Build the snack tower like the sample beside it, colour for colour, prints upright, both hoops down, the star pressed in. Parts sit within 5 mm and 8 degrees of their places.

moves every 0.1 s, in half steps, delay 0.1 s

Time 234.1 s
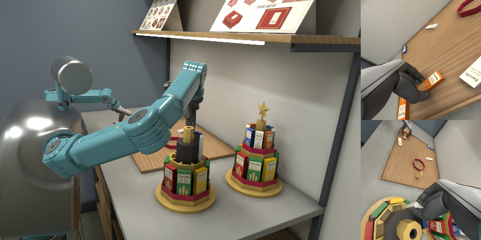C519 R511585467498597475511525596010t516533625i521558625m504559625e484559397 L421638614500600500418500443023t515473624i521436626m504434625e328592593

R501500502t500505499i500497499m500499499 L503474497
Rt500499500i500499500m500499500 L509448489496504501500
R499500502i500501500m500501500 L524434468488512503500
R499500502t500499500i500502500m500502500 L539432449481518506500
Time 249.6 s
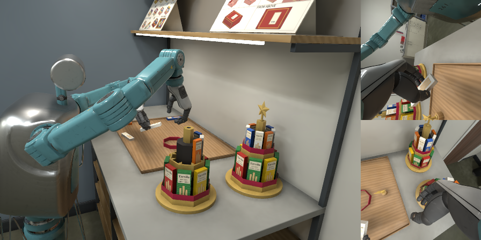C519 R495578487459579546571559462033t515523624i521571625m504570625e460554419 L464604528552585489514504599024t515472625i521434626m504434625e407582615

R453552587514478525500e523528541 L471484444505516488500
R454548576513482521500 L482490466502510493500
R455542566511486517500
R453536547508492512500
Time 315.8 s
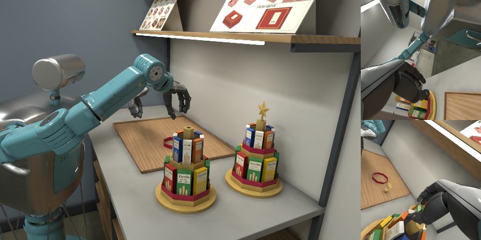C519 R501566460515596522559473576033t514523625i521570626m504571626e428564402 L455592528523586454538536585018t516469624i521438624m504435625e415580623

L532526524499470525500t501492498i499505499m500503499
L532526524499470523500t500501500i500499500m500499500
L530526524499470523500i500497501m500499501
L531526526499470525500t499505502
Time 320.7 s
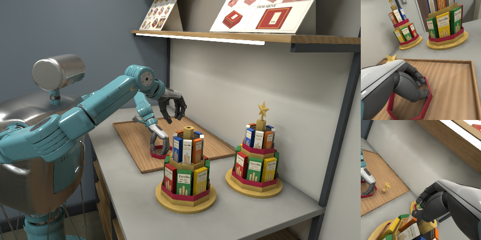C519 R496574466516596522574473561019t515530625i521564625m504564625e424566395 L476637523490594468404500529018t515470625i521437625m504437625e431578612

R471550538509538510500 L479500444498488501500e544486450
R470552538509538510500 L485500456498492501500
R470552538509538510500 L492496479500496500500
R470550540509538508500e505484517 L499490498
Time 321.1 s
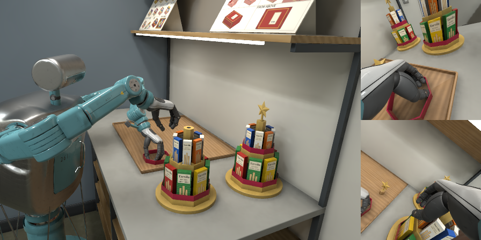C519 R490585474516596524589475537019t515530625i521564625m504564625e423565393 L472637510493594467402500522018t515470625i521437625m504437625e440575602

R470550540509538508500e512486528 L504476507
R470552538509538510500e516488533 L505462509
R471552538509538510500 L509460522
R471550538509538510500 L516464539
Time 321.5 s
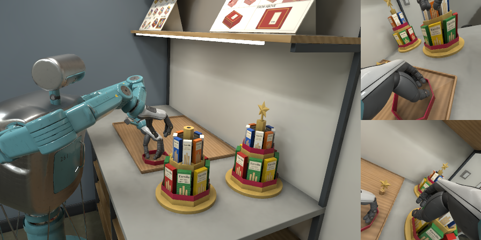C519 R484596482517595525597479510019t515530625i521564625m504564625e425562398 L472633511493594467402500521018t515470625i521437625m504437625e439572603

R470552540509538510500 L522470554
R470552538509538510500 L525476564
R470552538509536510500 L526482565
R470552538509536510500 L524488562
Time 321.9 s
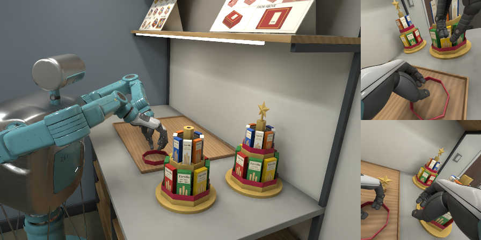C519 R477607490518595526597486482019t515530625i521564625m504564625e431562409 L476626521493594466402500521018t515470625i521437625m504437625e431573611

R471554538509536510500e524510566 L523492556
R473554535509536510500e520512567 L521496550
R476552532507532510500 L516506541
R481550527507526508500 L513514530
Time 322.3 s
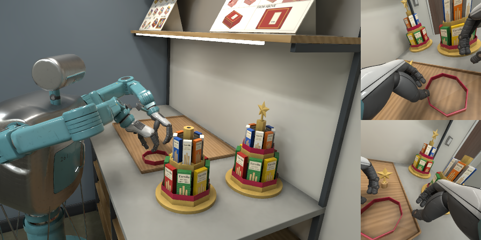C519 R471618498519594528590495457019t515530625i521564625m504564625e436564423 L481624533493594466402500521018t515470625i521437625m504437626e423577618

R488548516504516505500 L506522515
R494540508 L501522504
R496524501500502500500 L498516501
R498510501 L500506500
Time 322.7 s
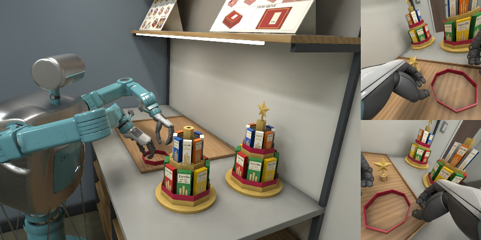C519 R469628502519594528584500446019t515530625i521564625m504564625e438570430 L483628537493594467402500521018t515470625i521437625m504437626e421579619

hold
hold
hold
R502518501500496500500 L496518499500496500500
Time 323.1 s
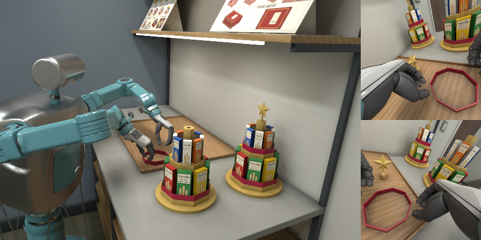C519 R468629502519594528584500445019t515530625i521564625m504564625e439571431 L483629537493594467402500521018t515470625i521437625m504437625e421579619

R502536501500494500500 L493536498500494500500
R502542501e505516503 L493542498
R501536502 L498534499e502504501
R501522504 L499522496
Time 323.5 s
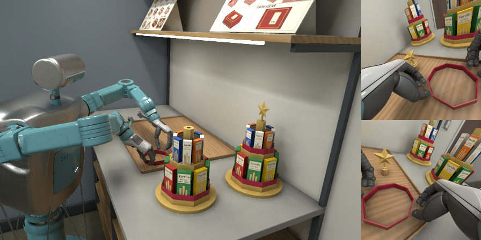C519 R469636502518594529585500448019t515530625i521564625m504564625e439573431 L482636537494594466402500518018t515470625i521437625m504437626e422581619

R502508508 L498508492
R504502507 L495504491
R502500508 L496500493
R502500506 L498500494
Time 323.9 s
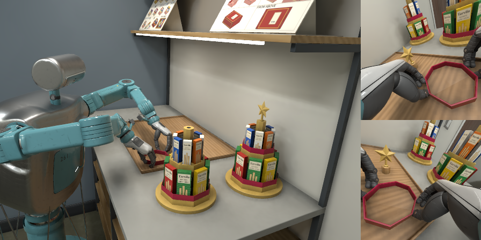C519 R469638503518594529585500447019t514530625i521564625m504564625e440575432 L481637535494594466402500518018t514469624i521437625m504437625e423581619

Rt502500499
R501500504 L499500496
R501496504i501499500 L499496496t502501500
R501476502502498499500t503500500 L497476497
R502452499t502502500m500499500 L500452494
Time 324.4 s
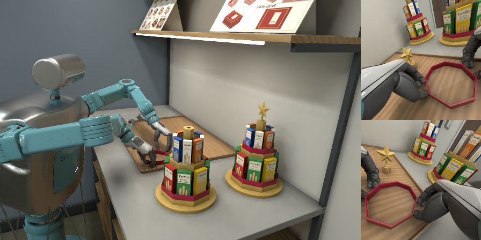C519 R469637504518594528585500448018t514530624i521564625m504564625e440575433 L481637535494594467402500518018t514469624i521436626m504437625e423581618

R511430486t502506499i500496499m500498499 L505430482498498501500
R519418472500496500500t502510498i500494498m500497499 L514418469500496500500t503501500e520458477
R529410456500494500500m500497499 L521410452500494500500e532440461
R534408444500492500500t501505499 L525406443500494500500
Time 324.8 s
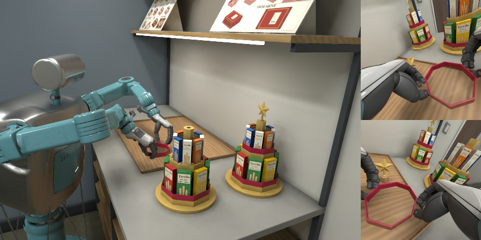C519 R471625501518594529586500449012t515535623i521562625m504562625e438569428 L483625532494594466401500517018t514470624i521437625m504437625e425576616

R536408439500492500500t500499500i500498500m500500501 L526408438498492501500
R538408439500490500500t500497501i500500501 L529408437498492501500
R538410437502490499500t500495502i500501501m500502501e467468443 L529408435500492500500
R539410434502490499500i500502501 L528410433500492500500
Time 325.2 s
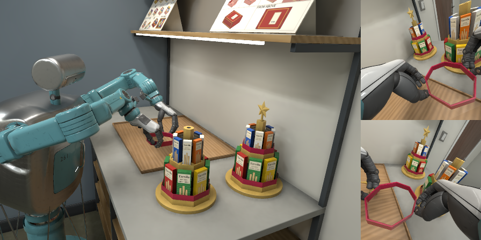C519 R479606488516594530589500454007t515538622i521559624m504561625e433562414 L488606520496594466401500511019t515470624i521437625m504437626e432564605

R539410434500492500500t500496501 L528410433499492498500
R541414434500492500500 L530412433499492498500t503500501e519448422
R543416433500490500500t500497501m500501500 L532414432499490498500e514448414
R544418429500490500500i500501500 L533416428498490501500e516456408
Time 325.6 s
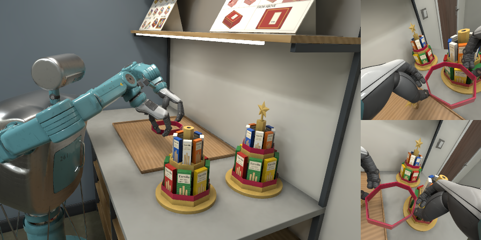C519 R487588475514594531591500459011t515535623i521561625m504562625e426558405 L494588507498594466400500506018t515470624i521437625m504437626e438552590

R545420426499490498500t501497501 L532420424498490501500e515462402
R548428423501490498500 L533428421499490498500e513470394
R551446418502488499500i501501500 L538444416499490498500t503500500e510480386
R552464414500488500500t501498500 L539462413499490498500
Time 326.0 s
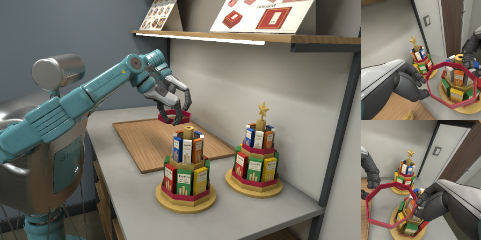C519 R496572459512594532594500466013t514534624i520561625m504563625e423556401 L501572492500594466400500498018t515470625i521437625m504437626e441545570

R548488421500490500500 L534488419499490498500
R541506434500492500500i500501500 L529506429498490499500
R535514448499494498500 L525514445498492501500t503500499
R526512461499494498500 L520512456500494500500
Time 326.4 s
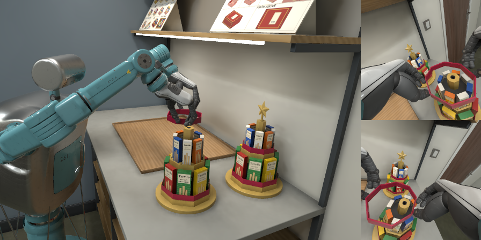C519 R506568443509594533596501472014t514533624i521562625m504563625e423558399 L509568476503594466400500491018t515470625i521437625m504437626e443545548

R514506477 L511506474
Lt502500500
hold
hold
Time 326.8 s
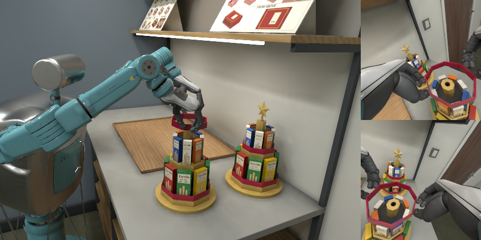C519 R509569437509594533597500475014t514533624i521562625m504563625e424560398 L511569470503594467401500489018t516470624i521437625m504437625e443548540

hold
R497510505494502502500 L501514502494500500500
R497516509490502501500 L500530506489502499500
R496522514487502500500e498498499 L500538508487504500500
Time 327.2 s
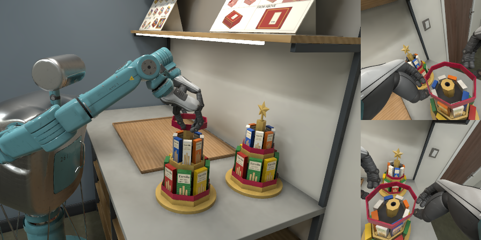C519 R509570437509594532597500474014t514533624i521562625m504563625e424560398 L511570470504594465401500489018t515470624i521437625m504437625e444548541

R497524511490502501500e495498497 L500536506488504501500t502499501
R497524505 L499528502
R499520502498500501500 L500522500
R499514502 L501512498
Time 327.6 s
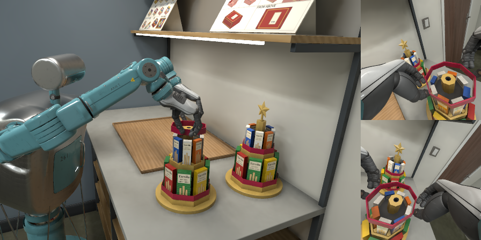C519 R508575438509596525596498473014t514533624i521562625m504563625e424560398 L511577472502591458400499491018t515469625i521437625m504437626e446549550

Lt502500500
R499500502
hold
Lt502501500
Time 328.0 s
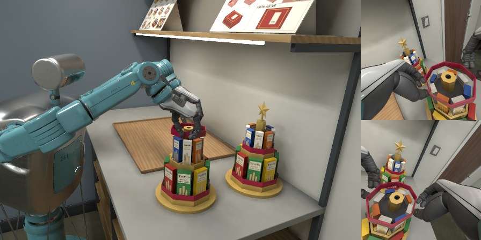C519 R508576438509597525596498473015t514533624i521563625m504563625e424561397 L511579472502591458400498491018t515469625i521437625m504437626e447550551

R501502502 L499502498
R501506502 L499506498
R500508500 L499508498
R499510498 L499508496
R499510498 L498508494
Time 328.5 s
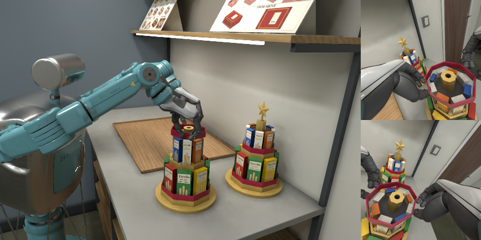C519 R508577438509596525596498473015t514533624i521563625m504563625e424562397 L511580472502591458400499491018t515470625i521437625m504437626e447550551

R499512496 L498510492t502501500
R499514496504500501500 L498510494502498499500
R499518498508500500500 L499508496508500500500e494494485
R500518500510500499500 L499504498512500499500
